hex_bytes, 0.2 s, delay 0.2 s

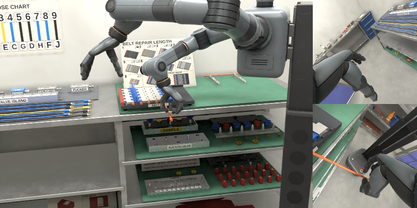R 40 560 1578, -27 96 -1, 96 27 -5, 7, tips 17 30 107, 25 63 109, 6 44 75, -13 40 66. L -195 296 1262, 0 100 0, 100 0 4, 96, tips 17 13 122, 29 -106 123, 6 -107 125, -18 -107 121. Base. Camera 598, -1 31 95, 100 3 0

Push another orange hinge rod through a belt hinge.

8367F082C7FF81E8A9ED1800800800800800800800800800800800800800800800800800800000800800800800800800800800800800800800800800800
